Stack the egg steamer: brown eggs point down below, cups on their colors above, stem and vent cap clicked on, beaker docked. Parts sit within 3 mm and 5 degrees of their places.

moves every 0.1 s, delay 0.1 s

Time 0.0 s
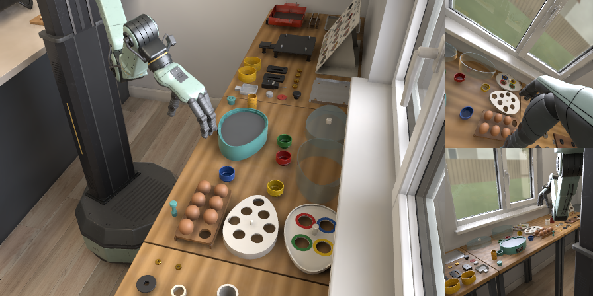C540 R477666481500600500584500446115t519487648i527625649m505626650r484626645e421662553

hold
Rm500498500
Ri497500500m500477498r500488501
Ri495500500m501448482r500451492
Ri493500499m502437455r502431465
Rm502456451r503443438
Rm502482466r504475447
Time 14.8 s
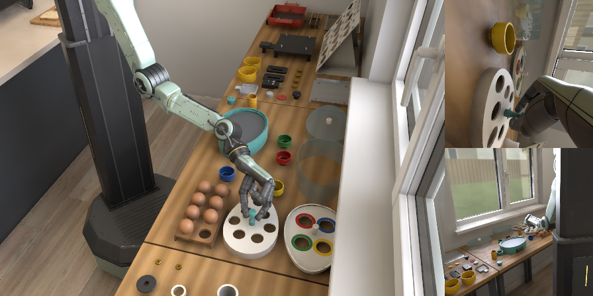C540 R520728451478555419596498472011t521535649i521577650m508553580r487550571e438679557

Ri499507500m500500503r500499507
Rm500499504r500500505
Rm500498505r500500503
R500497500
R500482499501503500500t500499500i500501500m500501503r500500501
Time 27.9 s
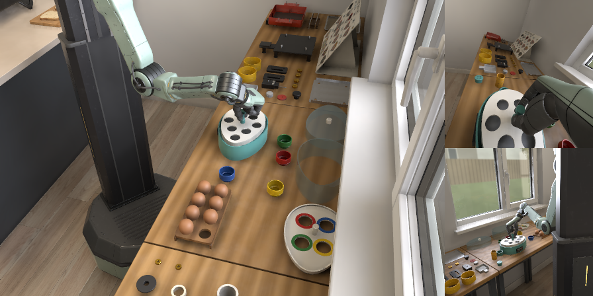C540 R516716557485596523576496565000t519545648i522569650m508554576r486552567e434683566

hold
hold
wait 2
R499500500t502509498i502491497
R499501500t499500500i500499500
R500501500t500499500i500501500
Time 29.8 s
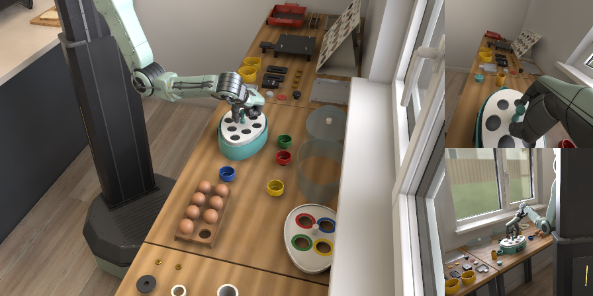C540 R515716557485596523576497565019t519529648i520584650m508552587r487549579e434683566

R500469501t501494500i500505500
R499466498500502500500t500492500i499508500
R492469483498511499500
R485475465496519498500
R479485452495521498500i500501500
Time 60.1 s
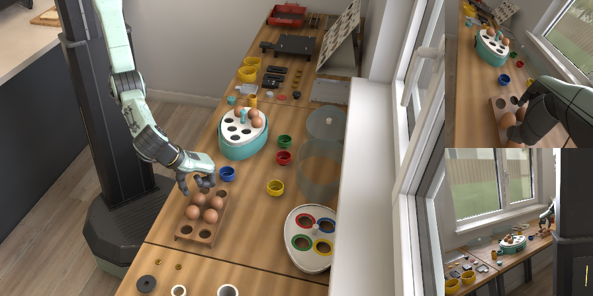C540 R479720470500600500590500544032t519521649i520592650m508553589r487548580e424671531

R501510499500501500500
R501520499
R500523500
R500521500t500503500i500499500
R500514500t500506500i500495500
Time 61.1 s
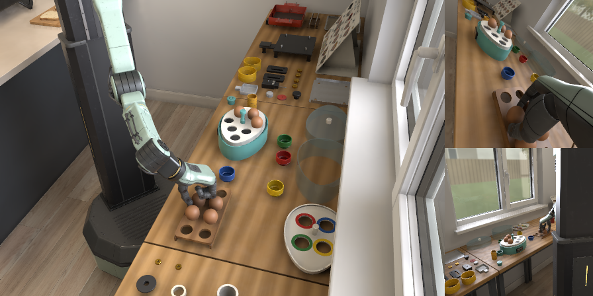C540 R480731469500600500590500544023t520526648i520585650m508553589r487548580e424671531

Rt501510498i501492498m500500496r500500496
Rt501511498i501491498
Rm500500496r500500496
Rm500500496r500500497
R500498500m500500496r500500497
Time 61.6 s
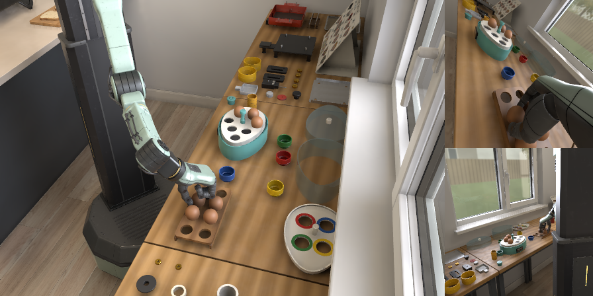C540 R480731469500600500590500544021t520528648i520584649m508553584r487548574e424671531

R500487500m500500496r500501497
R500474502500501500500
R502467510500505500500i501491499m500500497r500501497
R505466518500509500500m500500497r500501497
R506468523500512500500
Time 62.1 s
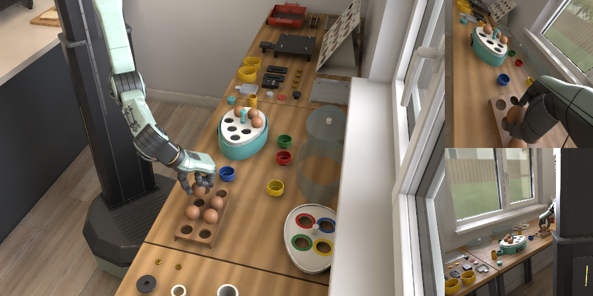C540 R481717473500600499593500537021t520528648i520584650m508553578r487550570e423674536

R507475529501515500500m500501498r500501498
R509483534501518500500
R510487538501519500500
R511488543500522500500
R513490548500525500500
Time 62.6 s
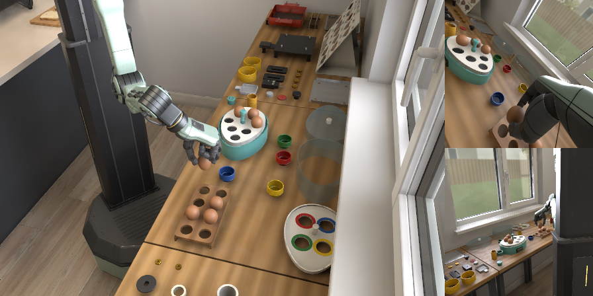C540 R486707492499600499600501502022t520528648i520584650m508554576r487551568e418684556

R513492550501526499500
R512494549501525499500
R512496547500524500500
R511497542500523500500
R510498538501521500500
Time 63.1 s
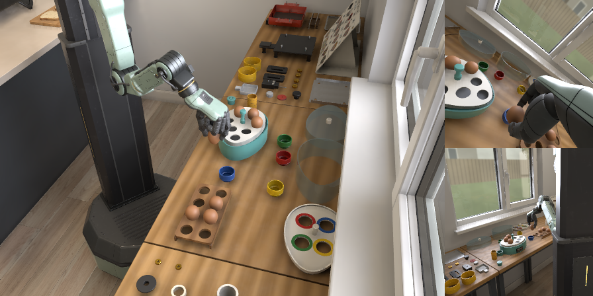C540 R492704519499600499590500455022t520528648i520584650m508554576r487551568e409689580

R510499537501519500500
R510500535500518499500
R509501534500518499500
R509502535501518500500
R509502535501518500500
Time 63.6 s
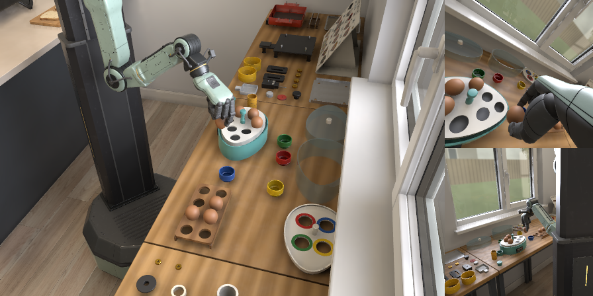C540 R497704539500600500568500427022t520528648i520584650m508554576r487551568e404690585

R510504535501518500500
R510506535501518500500
R509507534501518500500
R508513531501516500500
R507517524501513500500
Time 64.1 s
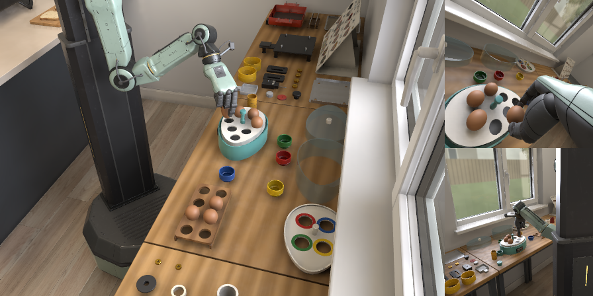C540 R502708558500600500539500408022t520528648i520584650m508554576r487551568e409689586

R504512513501507500500
hold
hold
hold
R500500500
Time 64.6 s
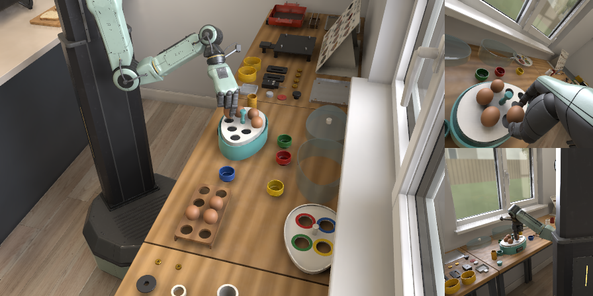C540 R503711561500600500533500406022t520528648i520584650m508554576r487551568e410689586

hold
hold
hold
R499503501500501501500
R499506501
R500509501
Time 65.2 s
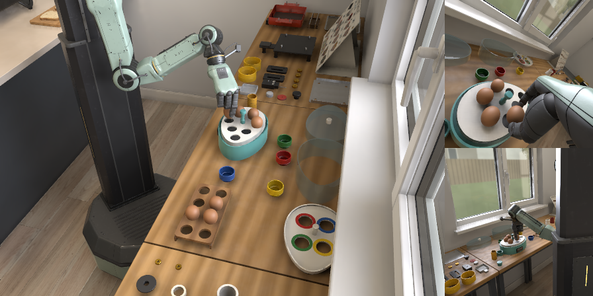C540 R503712561500600501533501405022t520528648i520584650m508554576r487551568e410689586

R500511501
R499511500
R499510500
R500508500
R500506500
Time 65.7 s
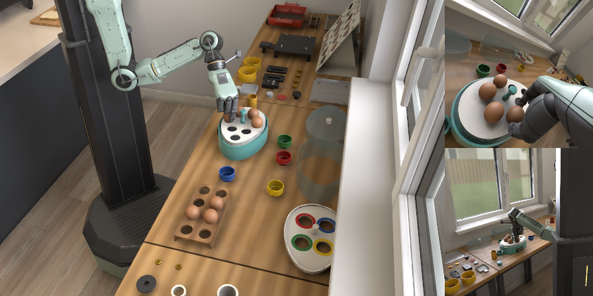C540 R502718562499600500533501405022t520528648i520584650m508554576r487551568e408690586

hold
R500502500
hold
Rt500507499i501493498r500501500
Rt500502500i500498500r500501500
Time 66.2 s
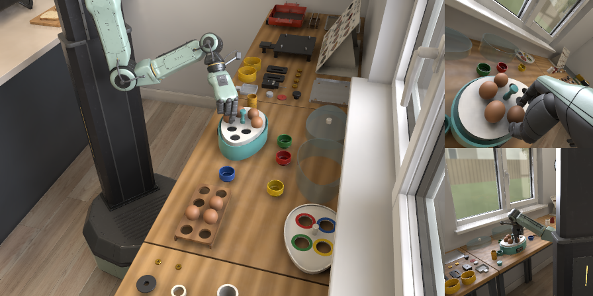C540 R503719562500600500533501405021t519529648i520584650m508554576r487551568e408690586

Rt500499500i500501500r500499500
Rr500499500
Rt501499500i500501500
Ri500501500
Rt500497500i500503500
Rt500496500
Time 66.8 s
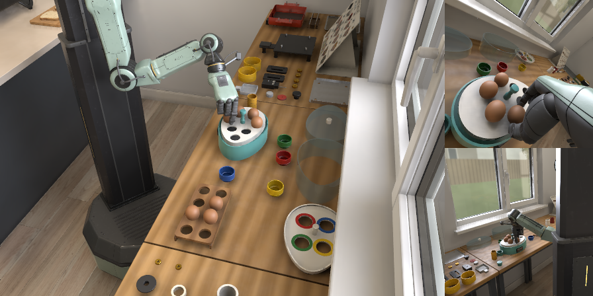C540 R503719562499600501533501405025t519527648i519587650m508554576r487551568e407690586

Rt500497500m500500501r500500501
Rm500499506r500498506
Rm500498509r500499506
Rm500499509r500499507
Rm500500507r500499506
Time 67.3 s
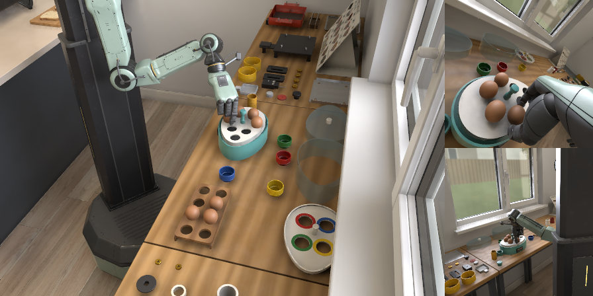C540 R503719562500600500533501405028t519523648i520589650m508552584r487549573e407690586

Rm500500503r500499505
Rm500500502
R500497500t501498500i500502500
R500482500t501497500
R500467496500499500500i500502500
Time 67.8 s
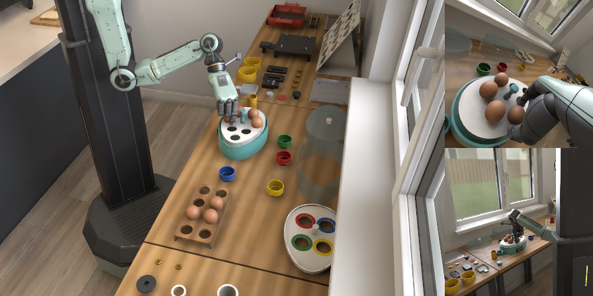C540 R502718562499600500533501405030t519522648i520590650m508552589r487548579e409689586

R497467477500497500500
R495475457500495500500m500500501
R494486447500494500500
R494495445499494500500
R494500445499494500500
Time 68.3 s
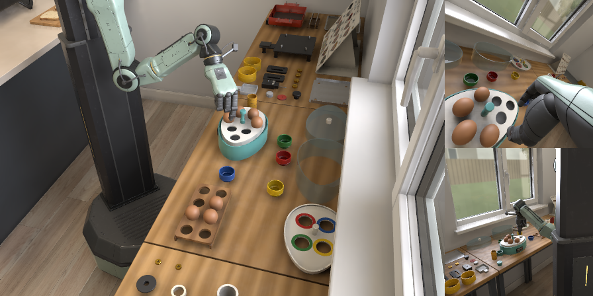C540 R501704543500600501540501408032t520520648i520592650m508552590r487548579e412689584

R494502445499494500500
R493504444499494500500
R493506442499494500500
R493508440499494499500
R494509440499494499500
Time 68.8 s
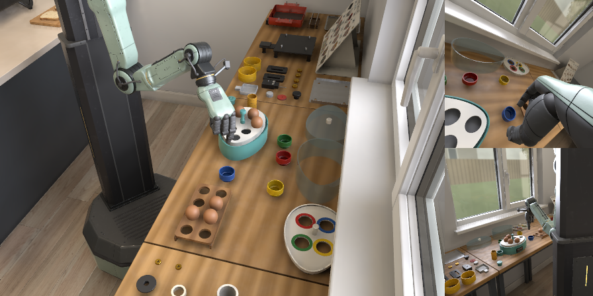C540 R497706511499600501551501414032t520520648i520592650m508552590r487548579e416688576

R494511441499493500500
R494512441499493500500
R493514441499494499500
R493517442498494499500
R495520453498495500500
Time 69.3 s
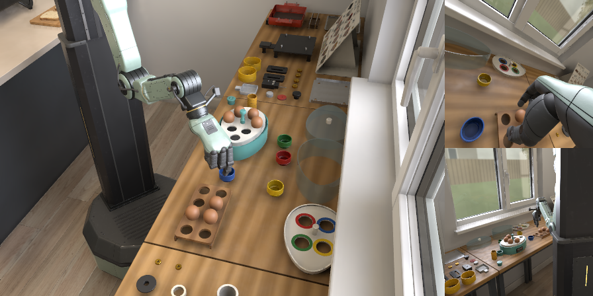C540 R494713478500600501562501422032t520520648i520592650m508552590r487548579e422684560

R497522468499497500500
R498517483
hold
hold
R501501501
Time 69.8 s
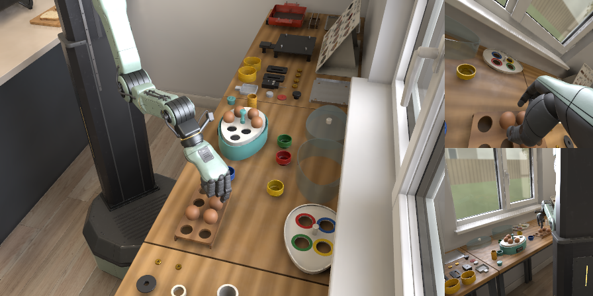C540 R493720466500600500565500424032t520520648i520592650m508552590r487548579e423683555

hold
hold
hold
R500502501
R500510501500499500500
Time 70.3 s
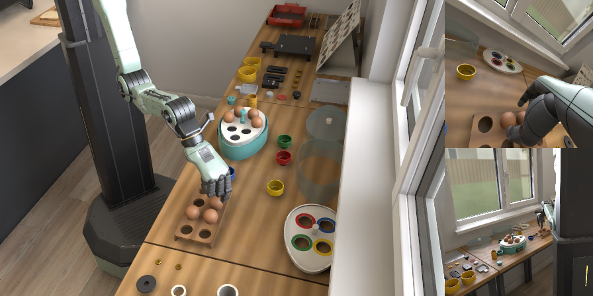C540 R493720466500600500565500424032t520520648i520592650m508552590r487548579e423683555

R500518500
R500521499
R500521500t500502500i500498500
R500514500t500505500i500495500
R500506500t500508500i500492500
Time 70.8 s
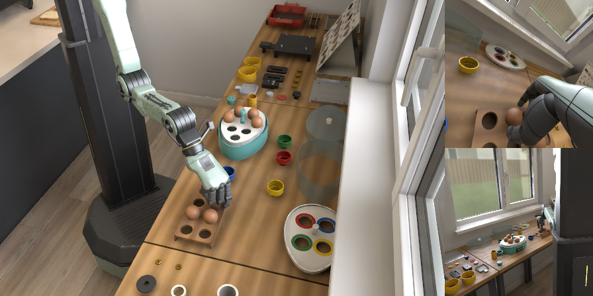C540 R493730466499600500566500425031t520521648i520591650m508552590r487548579e422683556

Rt500510500i501490500
Rt500502500i500497499m500500499
R500500500t500505499i500494498m500500497r500501498
Rt501508498i501491498m500500496r500500496
Ri501492499m500500496
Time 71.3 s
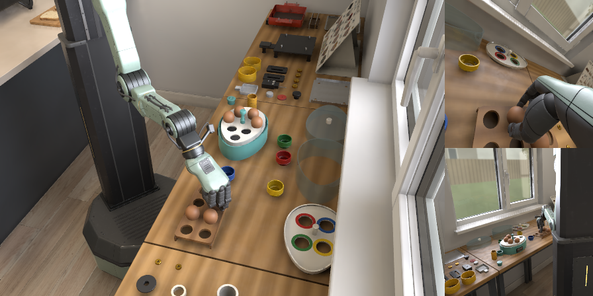C540 R493731466500600500566500425021t520527648i520584649m508552588r487549578e422683557

Rt500509499i501491499m500500496r500500497
Rm500500496r500500497
Rt500509498m500500496r500500497
R500498500m500500496r500501497
R500488500m500500496r500501497
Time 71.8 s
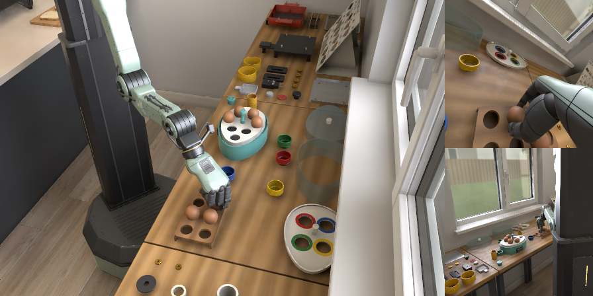C540 R493731466500600500566500425021t520528648i520584650m508552581r487548573e422683557

R500475501
R501461506500499500500m500501497r500501497
R502453514500497500500
R505461530500493500500
R508474546501489500500t501509499m500501499r500502499
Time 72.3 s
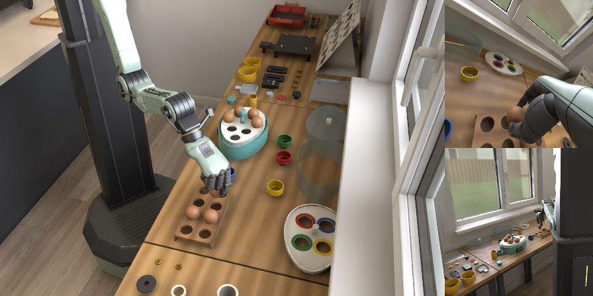C540 R494713470500600499568499427021t520528648i520584650m508553576r487550568e423684558

R509483555501487500500
R510488558501487501500
R510492558501486501500
R510494558501486500500
R509496558501486500500
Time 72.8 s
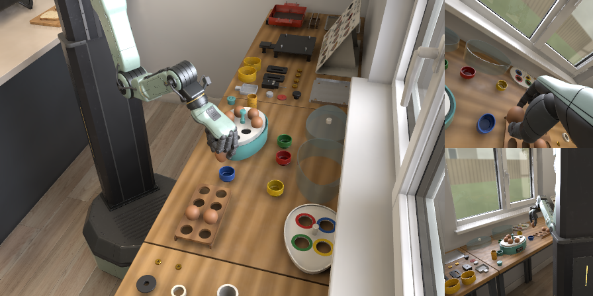C540 R498705501500600499584499445022t520528649i520584650m508554575r487552568e418687571

R509497558501486500500
R509499559501486500500
R510502559502486500500
R510506558502486500500
R509510555501487500500
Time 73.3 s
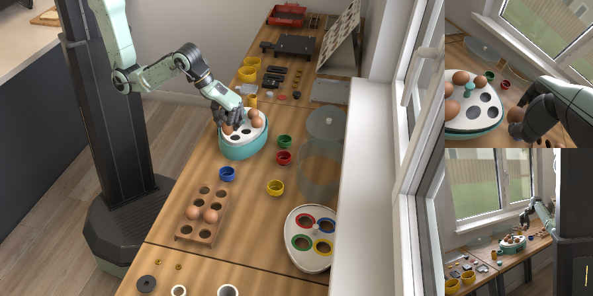C540 R503704533500600499595500469022t520528649i520584650m508554575r487552568e410689581

R506516541501490500500
R504519525501493500500
R502513512
hold
hold
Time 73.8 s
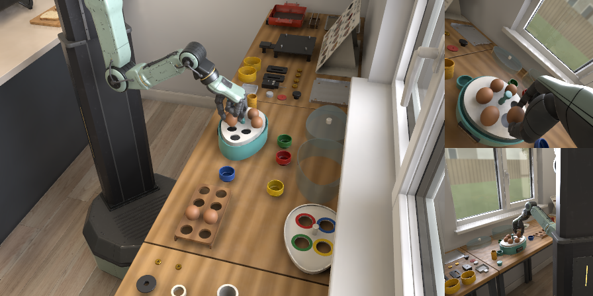C540 R506711548500600499598500482022t520528649i520584650m508554575r487552568e405690585

hold
hold
R500508501501500500500
R500516501
R500516500
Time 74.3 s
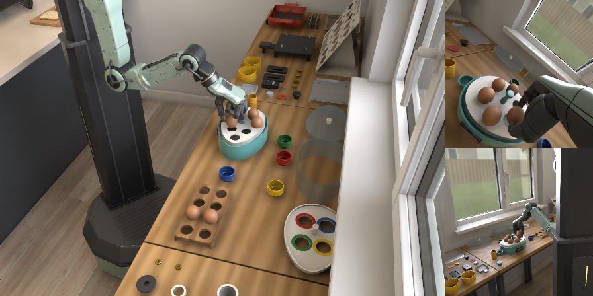C540 R506715549500600500598500482022t520528649i520584650m508554575r487552568e404690585

R500512500
R499508500
R500506500
hold
hold
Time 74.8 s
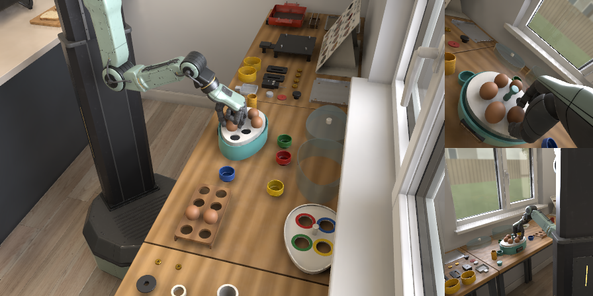C540 R506719549500600500598500482021t520528649i520584650m508554575r487552568e403690586

hold
Rt500507499i501493499
Rt500502500i500498500
Rt500499500i500501500
hold
Rt500499500i500501500
Ri500501500
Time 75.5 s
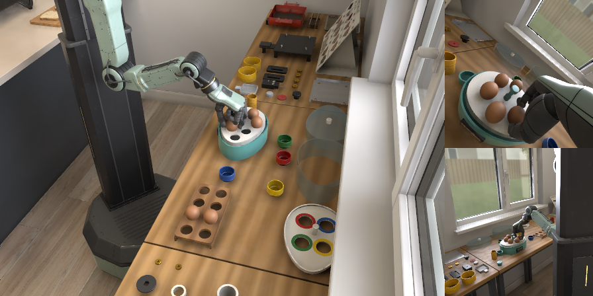C540 R506719549500600500598500482024t519526649i520586650m508554575r487552568e403690586

Rt501497500i500503500
Rt501496500i500503500
Rt500497500m500499503r500499502
Rm500498508r500497507
Rm500498509r500497508
Rm500499508r500498508
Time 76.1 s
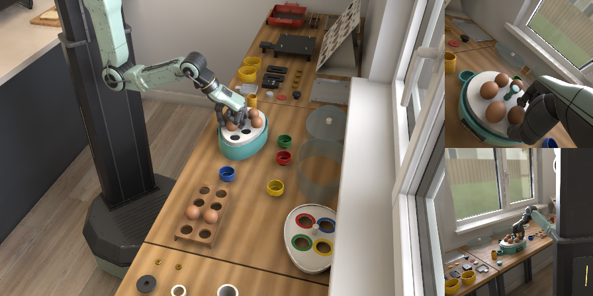C540 R506719549500600500598500482028t520523649i520589650m508552581r487550572e403690586

Rm500501506
Rm500501504r500500503
hold
R499497499r500500501
R499484498500501500500
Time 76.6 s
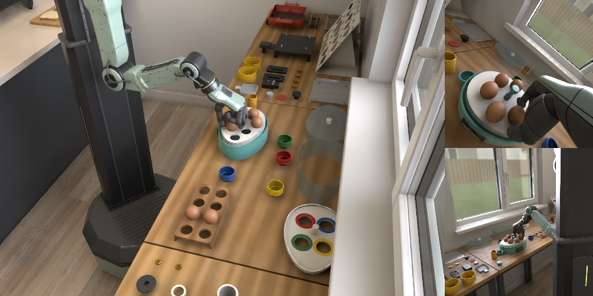C540 R506719549500600500598500482029t520523649i520589650m508552589r487549579e403690586

R499471493500503500500t500499500i500502500m500500501
R496472473500510500500t500498500i500503500
R492482453500518500500
R490491444501522500500
R489497441500523500500
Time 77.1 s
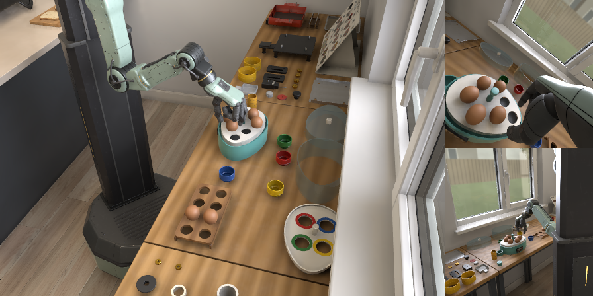C540 R503707534501600500593500462032t520521649i520592650m508552590r487548579e410689581

R489501441499524501500
R490503441499524501500
R490503441499523500500
R489505441499523500500
R489506441499524501500
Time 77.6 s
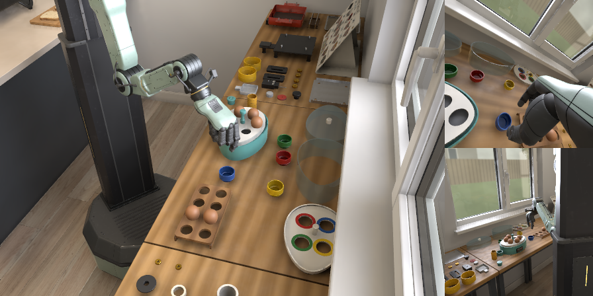C540 R497708501501600501567500426032t520521649i520592650m508552590r487548579e418688572

R490507441499524501500
R490508442498523500500
R490510442498523500500
R490513443499523500500
R490515446499522501500
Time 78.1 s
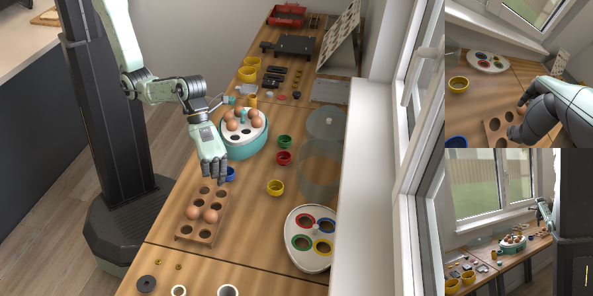C540 R492713469501600501529501404032t520521649i520592650m508552590r487548579e427682556

R492518458498517501500
R496519473498511500500
R498512488499505500500
hold
R500501501
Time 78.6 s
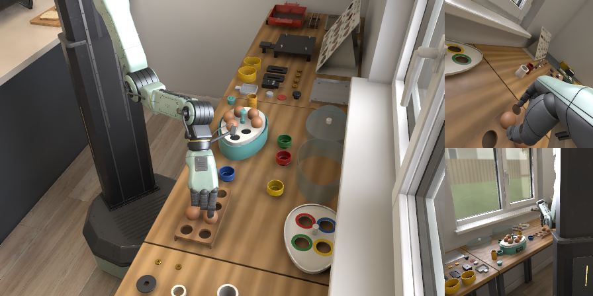C540 R489720452500600501506501400032t520521649i520592650m508552590r487548579e431679549

hold
hold
hold
hold
R500509500
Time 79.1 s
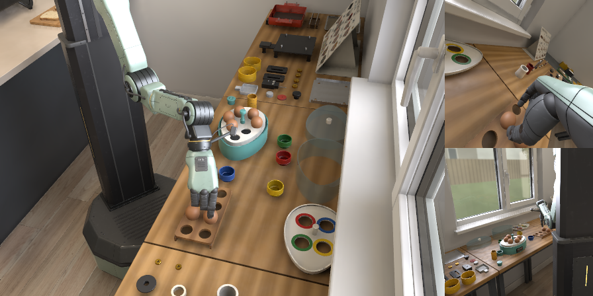C540 R489720453500600500506500400032t520521649i520592650m508552590r487548579e431679550

R500519500
R500523500
R501520499t500503500i500498500
R500513500t500506500i500494500
R500506500499501500500t500509500i500491500
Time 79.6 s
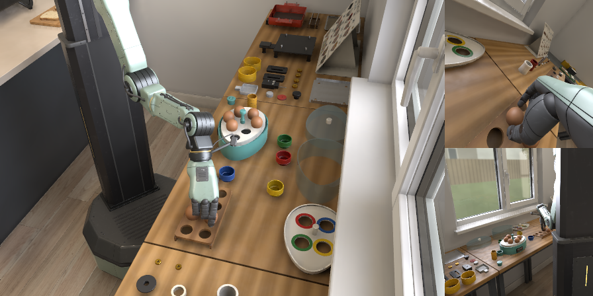C540 R489730453500600500507500400028t520524649i520590650m508552590r487548579e430679550

Rt500504500i500494500
Rt499499500i500494500
R500500500t500502499i500496499
Rt500507499i501493499m500500497r500500498
Rt501511498i501491498m500499496r500500496
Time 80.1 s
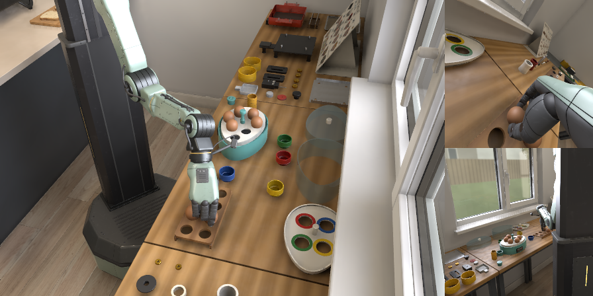C540 R489731452500600500506500400022t520527649i520583650m508552589r487549579e430679551

Ri501491498m500500496
Rt501511498i502489498m500500496r500500497
Rm500500496r500500497
R500498500m500500496r500500497
R500487500m500500496r500501497
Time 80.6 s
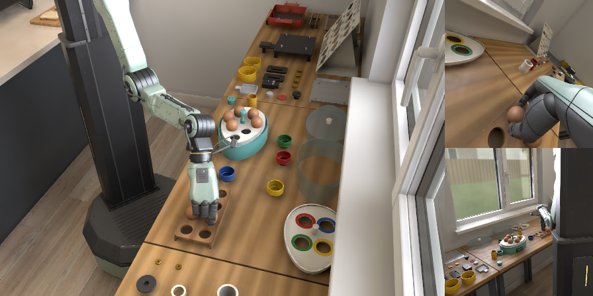C540 R489731453500600500506500400021t520528649i521583650m508552582r487549573e430679551

R500474501500499500500m500500496r500501497
R502462507500496500500
R504455517500492500500i501490498m500501497r500501497
R508462533501484500500
R511474547501477500500
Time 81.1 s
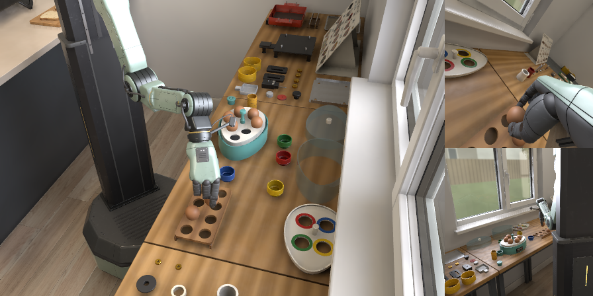C540 R491712461501600499520499402021t520528649i520583650m508553577r487550569e429681553

R512483554500473500500m500501499r500501499
R513488556500472500500
R514492556501472501500
R514494557501471501500
R514496557501470500500
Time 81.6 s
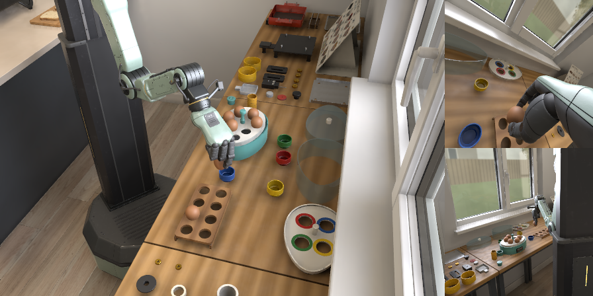C540 R498705491500600498566499425021t520528649i520583650m508554576r487551568e421686567

R514498557502471500500
R514500558502471500500
R513502558502470500500
R513506557501471500500
R513510554501472499500
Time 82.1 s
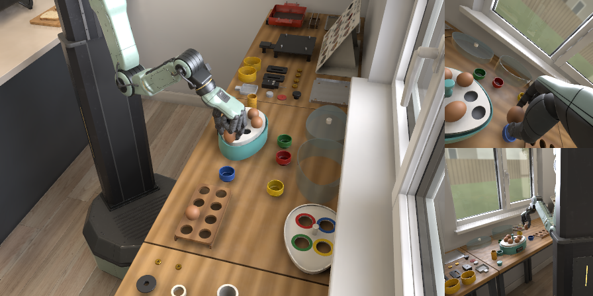C540 R505705523500600498596500471021t520528649i520583650m508554576r487551568e416688575

R510515541502478499500
R506518526502487500500
R503513513501494500500
hold
hold
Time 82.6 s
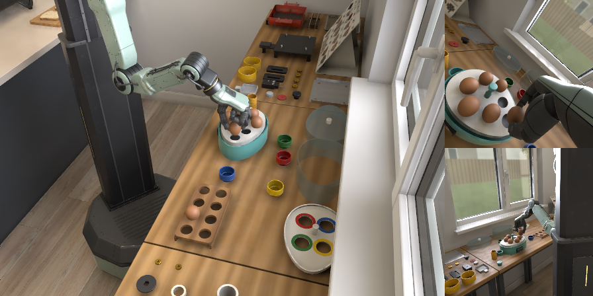C540 R508711536501600499600499494021t520528649i520583650m508554576r487551568e414689578

R499500500501500500500
hold
hold
R500508500
R500516500
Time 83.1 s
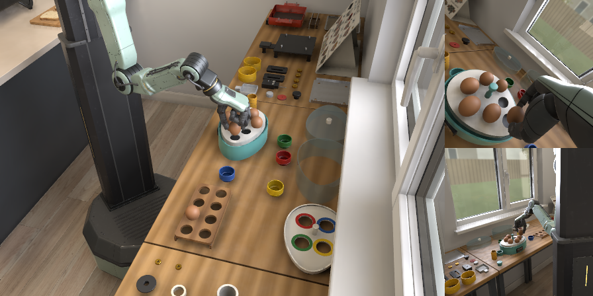C540 R508713536501600500600499494021t520528649i520583650m508554576r487551568e413689578

R500516500
R500512500
R500508500
R500505500
R500503500
